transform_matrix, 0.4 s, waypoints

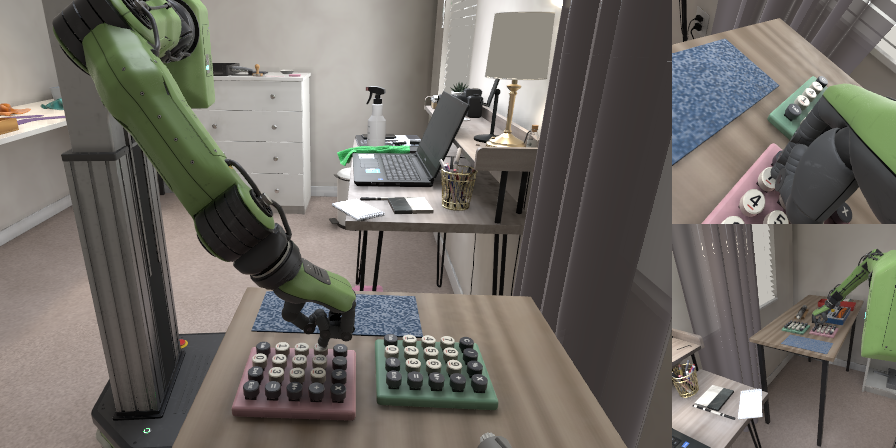R 359 -600 48, -1 9 -100, 99 14 0, 0, tips 21 44 80, 17 48 124, 6 43 75, -10 40 67. Base. Camera 336 -1140 434, 7 93 -37, 100 -7 1
matrix: -0.141 0.990 -0.013 0.359 0.986 0.141 0.087 -0.600 0.088 0.000 -0.996 0.048; gripper: 0.000; thumb: 0.021 0.044 0.080; index: 0.017 0.048 0.124; middle: 0.006 0.043 0.075; ring: -0.010 0.040 0.067
base: 0.000 0.000 0.000

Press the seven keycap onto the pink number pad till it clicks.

matrix: -0.077 0.997 0.004 0.354 0.995 0.076 0.066 -0.596 0.066 0.009 -0.998 0.038; thumb: 0.022 0.045 0.081; index: 0.017 0.048 0.125
base: 0.000 0.000 0.001
